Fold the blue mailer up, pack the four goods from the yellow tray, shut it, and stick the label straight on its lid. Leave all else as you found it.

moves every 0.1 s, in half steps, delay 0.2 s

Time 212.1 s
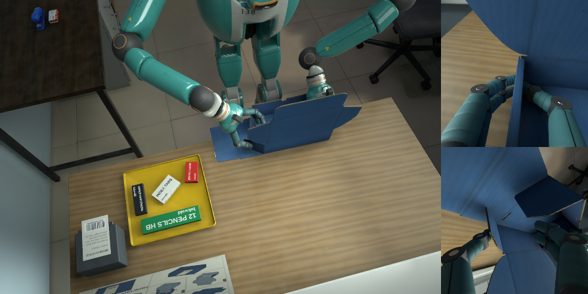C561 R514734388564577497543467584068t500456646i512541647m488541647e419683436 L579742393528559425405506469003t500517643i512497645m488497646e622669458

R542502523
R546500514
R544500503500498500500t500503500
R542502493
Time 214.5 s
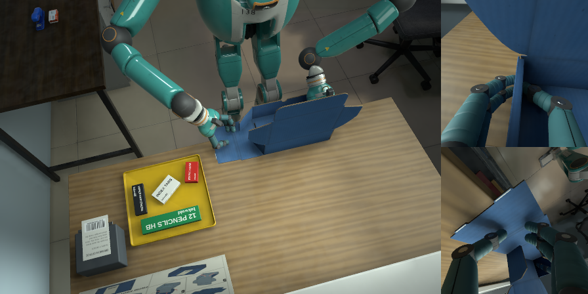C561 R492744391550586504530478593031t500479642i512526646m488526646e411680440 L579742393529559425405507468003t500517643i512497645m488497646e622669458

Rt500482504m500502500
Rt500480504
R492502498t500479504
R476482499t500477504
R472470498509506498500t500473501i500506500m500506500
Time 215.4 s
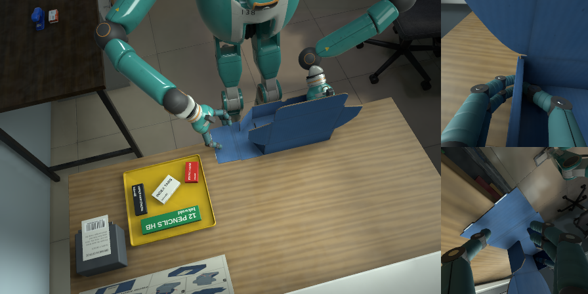C561 R488739392553584507534471589070t500448646i512535647m488536647e407677442 L579742393529559425405507468003t500517643i512497645m488497646e622669458

R503478505528526485500
R501480504528526485500t500503500
R502480502528526485500
R508486518521520488500t500501500
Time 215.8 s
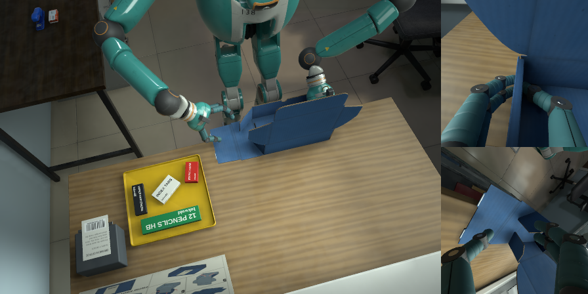C561 R489733394564576512547449572067t500456645i512541647m488541647e405678444 L579742393529559425405507468003t500517643i512497645m488497646e622669458

R525496544511510494500e482496517
R540502562
R544502564
R550502553
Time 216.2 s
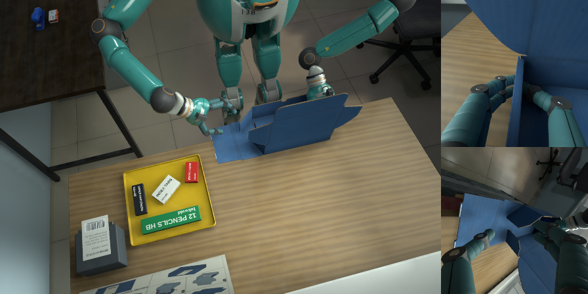C561 R491730399572568513551435556066t500458646i512541647m488541647e402678448 L579742393529559425405507468003t500517643i512497645m488497646e622669458

R562504537
R560504515
R541502488
R530500474
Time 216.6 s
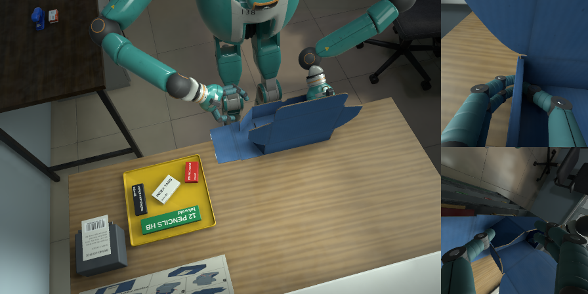C561 R505730411572568513551435556066t500458646i512541647m488541647e404680447 L579742393529559425405507468003t500517643i512497645m488497646e622669458

R532500472
R539500480
R542500486e532504476
R544500495e529502479
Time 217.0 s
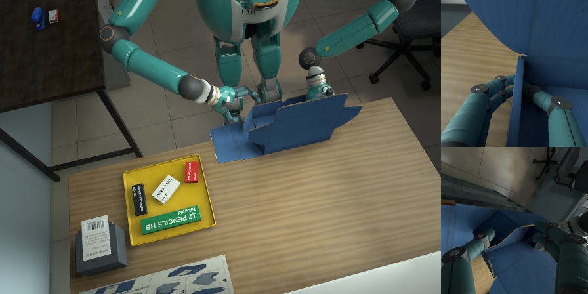C561 R512730407572568513551435556066t500458646i512541647m488541647e411683442 L579742393529559425405507468003t500517643i512497645m488497646e622669458

R544502505e526506483
R540502513
R536504522
R527500518
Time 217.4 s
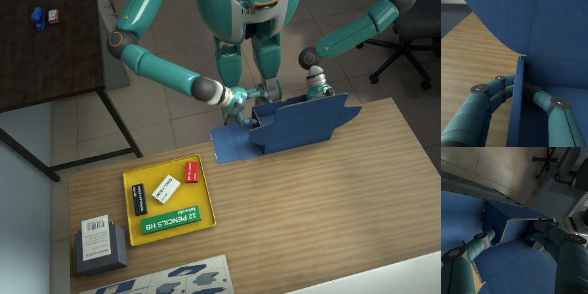C561 R520730406572568513551435556066t500458645i512541647m488541647e416683438 L579742393529559425405507468003t500517643i512497645m488497646e622669458

R514500509
hold
R500502500t500501500
hold
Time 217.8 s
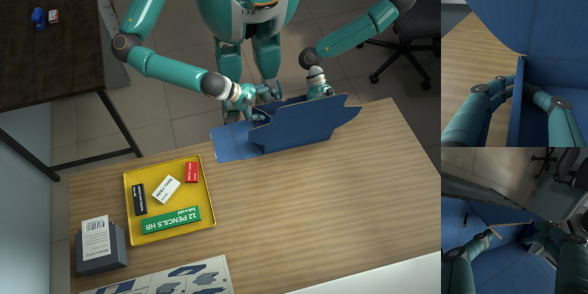C561 R526730410572568513551435556067t500457645i512541647m488541647e418684437 L579742393529559425405507468003t500517643i512497645m488497646e622669458

hold
hold
Rt500502500
hold
R500504500
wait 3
R484500487
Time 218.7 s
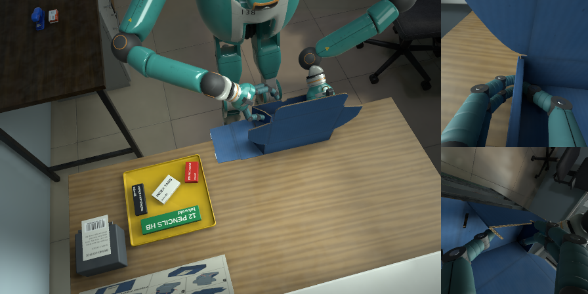C561 R526730410572568513551435556065t500458645i512541647m488541647e418684437 L579742393529559425405506469003t500517643i512497645m488497646e622669458

R467500475
R454500476
R446500483
R439498479t500499500
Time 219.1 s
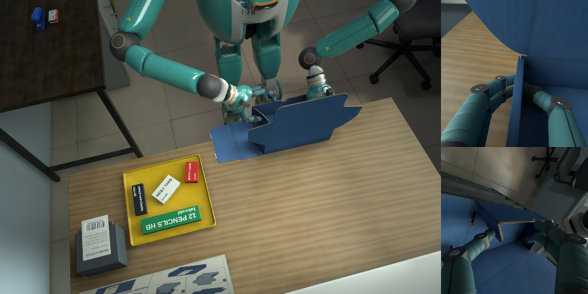C561 R521730407572568513551435556065t500459645i512541647m488541647e415683439 L579742393529559425405506469003t500517643i512497645m488497646e622669458

R437492468t500499500
R436494464
R436498462e480482510
R438500463
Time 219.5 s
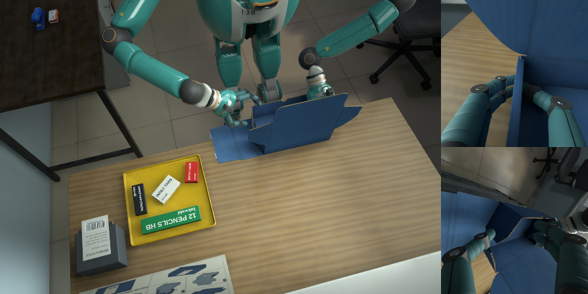C561 R509729403572568513551435556065t500458645i512541647m488541647e410681442 L579742393529559425405507469003t500517643i512497645m488497646e622669458

R442502463498498502500t500504500i500496500m500496500
R462512476489488506500t500505500i500495500m500495500
R484520488477478512500t500505500
R495526495472474515500t500505500i500495500m500495500
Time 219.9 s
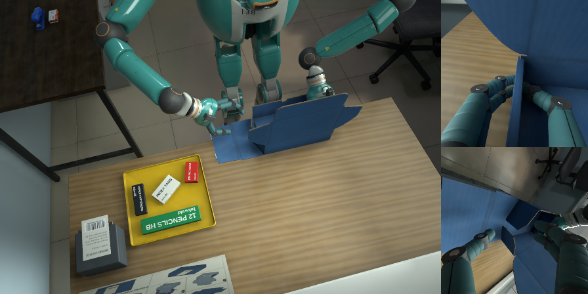C561 R495729395572568513551436557065t500458645i512541647m488540647e406679444 L579742393529559425405507468003t500517643i512497645m488497646e622669458

R497526495472474517500t500501500i500499500m500499500
R495526495472476517500t500508499i500494499m500494499
R495526495472476517500t500503500i500497500m500497500
R493526494474474515500t500508499i500493499m500493499
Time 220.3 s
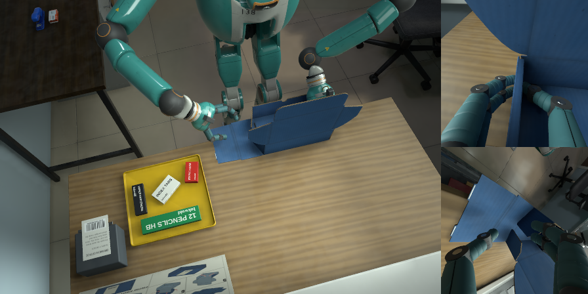C561 R492734393562577512544453576054t500464646i512535647m488535647e408678442 L579742393529559425405507468003t500517643i512497645m488497646e622669458

R493526494477476513500t500499500i500499500m500499500
R499526496484486509500
R506528499
R508530500
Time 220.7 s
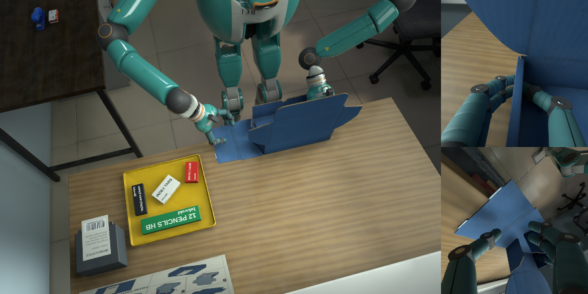C561 R490739392552585506532474591043t500470645i512530646m488530646e409678441 L579742393529559425405507468003t500517643i512497645m488497646e622669458

R506526499
R504520501t500498501
hold
R503518505t500495502
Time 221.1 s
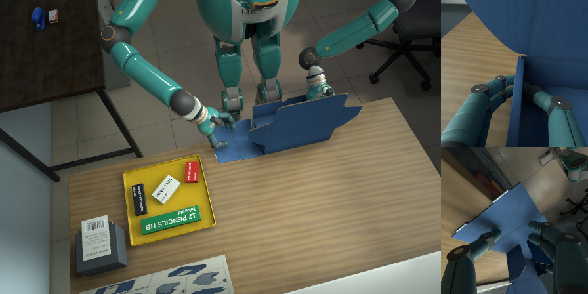C561 R491744392550586503531478593044t500470644i512531646m488531646e410680441 L579742393529559425405507468003t500517643i512497645m488497646e622669458

hold
Rt500493503 Lt500483493i500514493m500516492
Rt500492503 Lt500494498i500505498m500506498
Lt500501500i500499500m500499500
Rt500491503 Lt500502500i500498500m500498500
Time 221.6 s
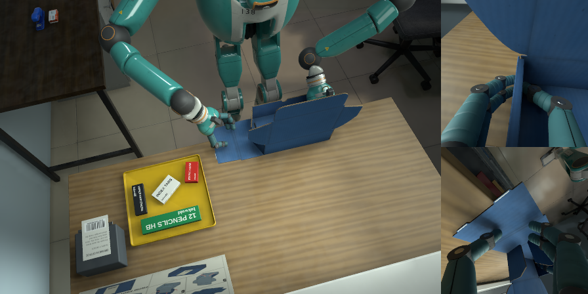C561 R491744391550587502531480593044t500471644i512531646m488531646e410680441 L579742393529560425405507468004t500517644i512497645m488497646e622669458

Rt500491503 Lt500503500i500497500m500497500
Rt500490503 Lt500504500i500496500m500496500
Rt500489503 Lt500506501i500488501m500487500
Li500488501
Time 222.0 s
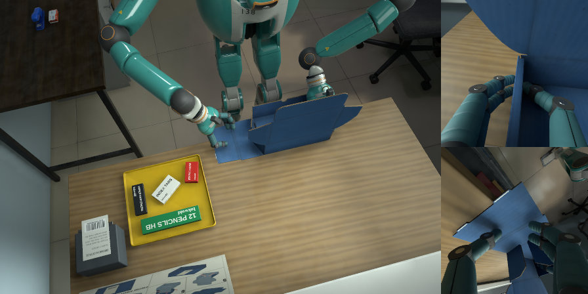C561 R491744392550587502531480593044t500470645i512531646m488531646e410680441 L579742393529560425405506468009t500520644i512494646m488494647e622669458

Rt500488503 Lt500502501
Lt500498501
Rt500487502 Lt500495501
Rt500487502 Li500499500
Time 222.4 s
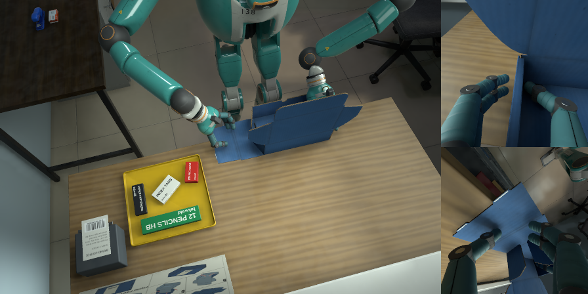C561 R491743392550587502532480593045t500470645i512531646m488531646e410680441 L579742393529560426405506468026t500525645i512482646m488482647e622669458

Rt500486502 L502512502t500503500i500493500m500493500
L500484510t500513500i500485500m500485500
Rt500486502 L498450520492498500500t500521500i500478500m500478500
Rt500485502 L490434520491484525500m500483500
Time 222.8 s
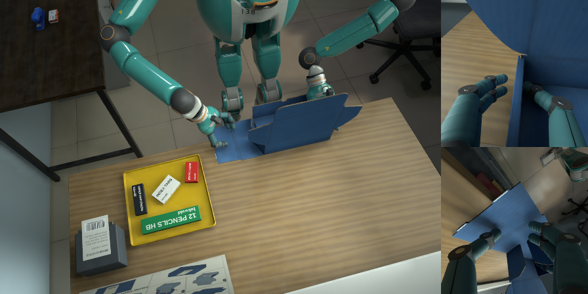C561 R491743392550587502532480593045t500469645i512531646m488531646e410680441 L579741394529560426405507468027t500523646i512479647m488479647e622669458

L481442523493470552500
Rt500485502 L477452522497462565500
Rt500485502 L477452522501460566500
L472454519503458564500
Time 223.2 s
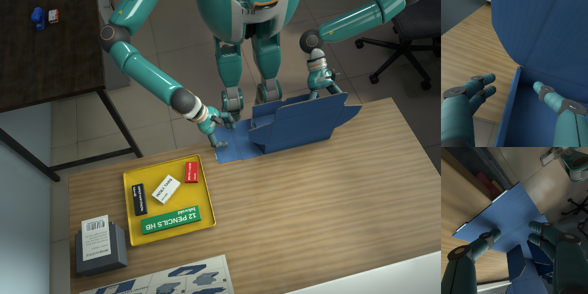C561 R491743392550587502531479593046t500468645i512531646m488531646e410680441 L576728399525563427413481454064t500541646i512460647m488460647e627665461

L464458515505456562500
Rt500485502 L456472505508454561500
L449482498510452559500
L444490492512450558500
